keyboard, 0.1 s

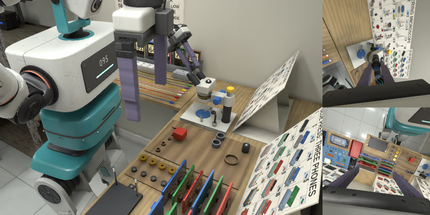R -29 247 420, 0 100 0, 33 0 94, 128. L 137 470 1037, 49 66 -57, 59 -73 -35, 31. Base. Camera 1503, -1 55 83, 100 2 0

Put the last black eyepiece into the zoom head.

L> d1 f1 x12
